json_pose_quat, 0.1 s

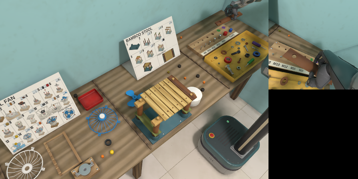R 521 -202 260, -16 -5 -99, 95 -27 -14, 19, tips 17 23 107, 18 69 108, 6 45 63, -10 43 56, -21 39 52. Base. Camera -111 1153 1181, 47 -38 -80, -62 -79 0
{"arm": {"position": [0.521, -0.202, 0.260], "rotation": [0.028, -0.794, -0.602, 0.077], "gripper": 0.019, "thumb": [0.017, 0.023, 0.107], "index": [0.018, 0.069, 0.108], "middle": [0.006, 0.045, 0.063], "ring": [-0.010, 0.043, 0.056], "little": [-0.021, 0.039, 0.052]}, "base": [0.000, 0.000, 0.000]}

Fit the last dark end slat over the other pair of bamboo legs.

{"arm": {"position": [0.511, -0.159, 0.265], "rotation": [0.031, -0.743, -0.663, 0.082], "gripper": 0.004, "thumb": [0.017, 0.028, 0.105], "index": [0.018, 0.063, 0.105], "ring": [-0.010, 0.044, 0.055], "little": [-0.020, 0.039, 0.053]}}
